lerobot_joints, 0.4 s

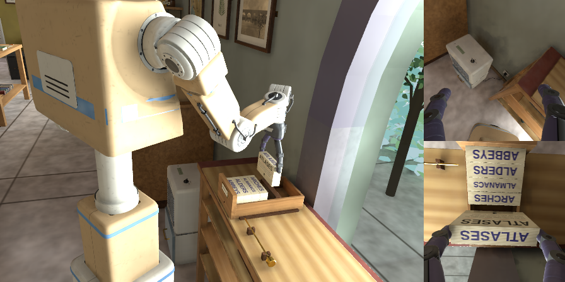R joints 35 -6 3 72 -22 -107 -38, 476 -226 188, 2 1 -100, 51 86 1, 119, tips 0 -68 147, 0 68 148. L joints -8 -4 15 122 -28 -72 126, 413 301 200, 64 0 -77, 30 -92 25, 126, tips 0 74 146, 0 -74 147. Torso joints 743. Base. Camera -382 -718 667, 68 61 -40, 69 -73 5
{"right_j1.pos": 34.5, "right_j2.pos": -5.9, "right_j3.pos": 3.2, "right_j4.pos": 72.2, "right_j5.pos": -22.1, "right_j6.pos": -106.7, "right_j7.pos": -37.6, "right_grip.pos": 94, "right_thumb_x.pos": 0.0, "right_thumb_y.pos": -67.9, "right_thumb_z.pos": 146.8, "right_index_x.pos": 0.0, "right_index_y.pos": 67.6, "right_index_z.pos": 147.6, "left_j1.pos": -7.7, "left_j2.pos": -4.4, "left_j3.pos": 14.7, "left_j4.pos": 121.6, "left_j5.pos": -27.7, "left_j6.pos": -72.3, "left_j7.pos": 126.2, "left_grip.pos": 100, "left_thumb_x.pos": 0.0, "left_thumb_y.pos": 74.2, "left_thumb_z.pos": 146.3, "left_index_x.pos": 0.0, "left_index_y.pos": -74.0, "left_index_z.pos": 146.5, "t1.pos": 742.5, "forward.pos": 0.0, "left.pos": 0.0, "turn_left.pos": 0.0}

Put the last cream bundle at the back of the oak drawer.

{"right_j1.pos": 28.8, "right_j2.pos": -5.9, "right_j3.pos": 6.1, "right_j4.pos": 75.1, "right_j5.pos": -23.3, "right_j6.pos": -100.7, "right_j7.pos": -39.4, "right_grip.pos": 83, "right_thumb_x.pos": 0.0, "right_thumb_y.pos": -43.0, "right_thumb_z.pos": 150.5, "right_index_x.pos": 0.0, "right_index_y.pos": 28.6, "right_index_z.pos": 150.8, "left_j1.pos": -7.7, "left_j2.pos": -4.5, "left_j3.pos": 14.8, "left_j4.pos": 121.7, "left_j5.pos": -27.8, "left_j6.pos": -72.2, "left_j7.pos": 126.2, "left_grip.pos": 100, "left_thumb_x.pos": 0.0, "left_thumb_y.pos": 73.9, "left_thumb_z.pos": 146.4, "left_index_x.pos": 0.0, "left_index_y.pos": -74.1, "left_index_z.pos": 146.4, "t1.pos": 742.6, "forward.pos": 0.0, "left.pos": 0.0, "turn_left.pos": 0.0}
